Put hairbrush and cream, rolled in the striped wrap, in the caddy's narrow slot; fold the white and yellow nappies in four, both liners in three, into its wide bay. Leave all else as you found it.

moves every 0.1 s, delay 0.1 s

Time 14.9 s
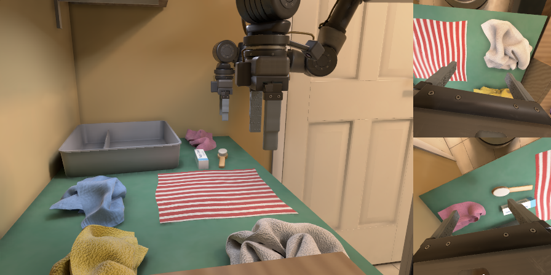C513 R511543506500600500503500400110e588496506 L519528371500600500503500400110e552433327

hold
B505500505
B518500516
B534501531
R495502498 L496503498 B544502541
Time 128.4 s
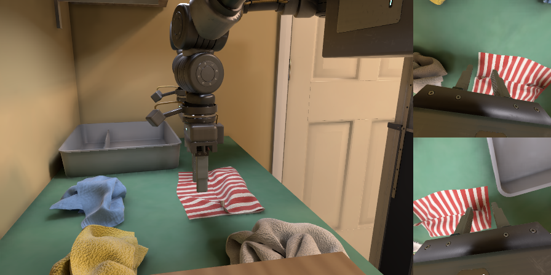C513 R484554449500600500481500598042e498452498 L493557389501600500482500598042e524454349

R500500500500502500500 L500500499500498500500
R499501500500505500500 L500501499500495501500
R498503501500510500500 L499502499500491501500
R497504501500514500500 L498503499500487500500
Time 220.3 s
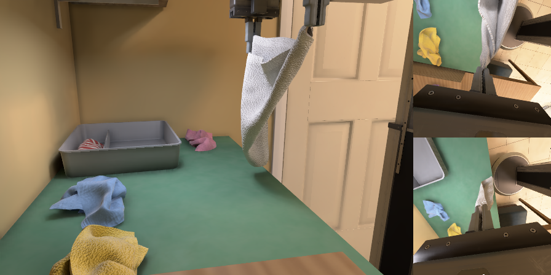C513 R525491445500600500598500518004e499397493 L538483373500600500598500518004e541385320

hold
hold
hold
hold
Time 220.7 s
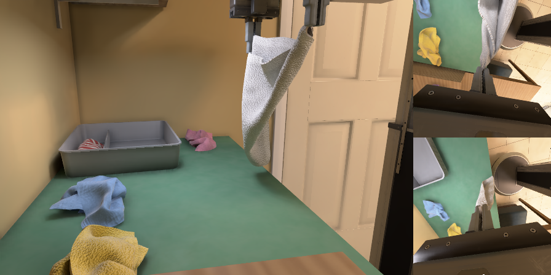C513 R525491445500600500598500518004e499397493 L538483373500600500598500518004e541385320

hold
hold
hold
hold
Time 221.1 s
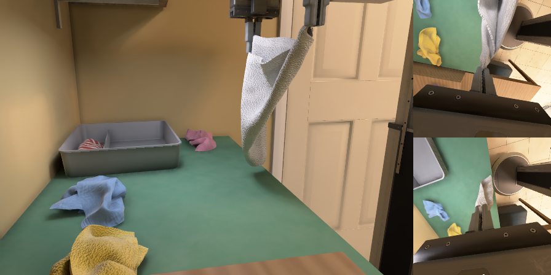C513 R525491445500600500598500518004e499397493 L538483373500600500598500518004e541385320

hold
hold
hold
hold
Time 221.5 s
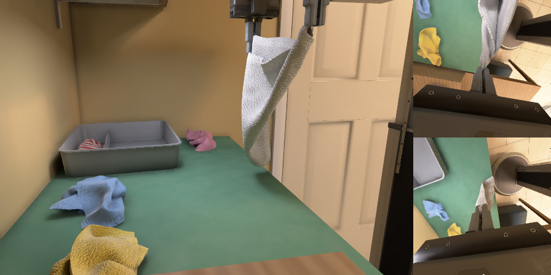C513 R525491445500600500598500518004e499397493 L538483373500600500598500518004e541385320

hold
hold
hold
hold
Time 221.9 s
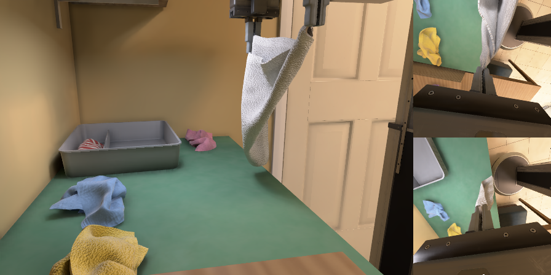C513 R525491445500600500598500518004e499397493 L538483373500600500598500518004e541385320

hold
hold
R500501500
R500506500
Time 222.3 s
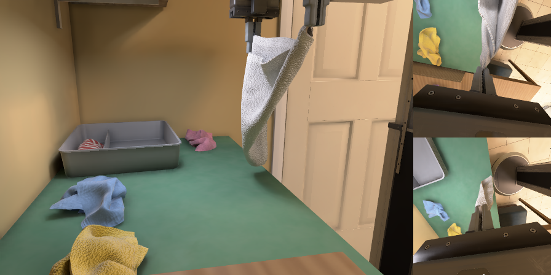C513 R525491445500600500598500518004e499397493 L538483373500600500598500518004e541385320

R500512500501500500500
R500520499502500500500
R500525499503500501500
R500529499504500501500
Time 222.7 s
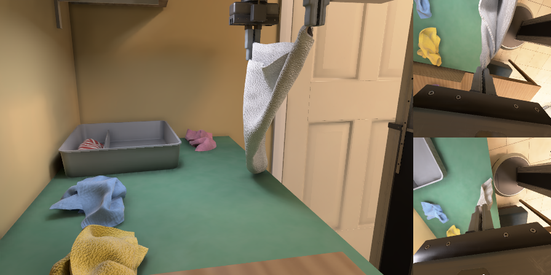C513 R525497445500600502598500518004e499400492 L538483373500600500598500518004e541385320

R500530499504500501500
R501529497504500501500
R501529495503500501500
R502528493503500501500
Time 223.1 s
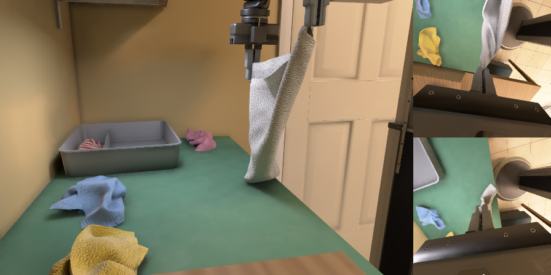C513 R525508444499600508598500518004e500409486 L538483373500600500598500518004e541385320

R501528492504500501500
R502528491504500501500e507519478
R502527491504500501500
R502527490503500501500
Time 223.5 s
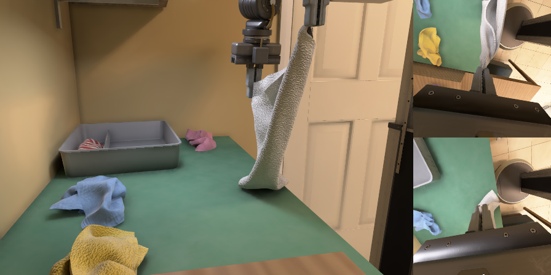C513 R525520441498599513598500518004e502418478 L538483373500600500598500518004e541384320

R503526489503500501500
R502521489
R502515492
R501508496501500500500
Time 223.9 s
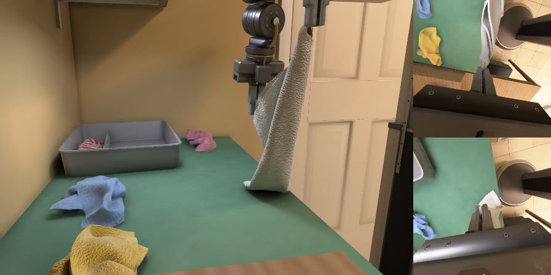C513 R526529436497599516598500518004e505426470 L538483373500600500598500518004e540385320

hold
R500500500
hold
hold
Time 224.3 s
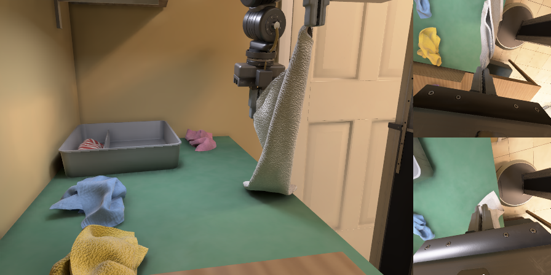C513 R526530436497598517598500518004e506428468 L538483373500600500598500518004e540385320

hold
hold
hold
hold
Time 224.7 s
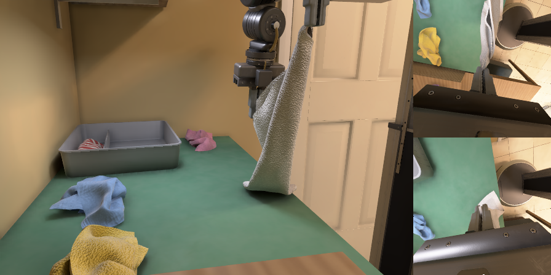C513 R526530436497599517598500518004e506428469 L538483373500600500598500518004e540385320

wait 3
R500501500
R500502501
R500504501
R500505502
R499505502
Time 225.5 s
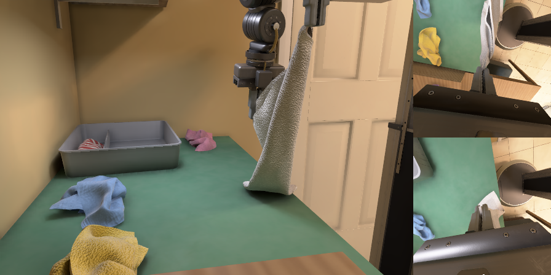C513 R526531436497599517598500518004e506428469 L538483373500600500598500518004e540385320

R499505502
R500505502
R500505502
R500505502
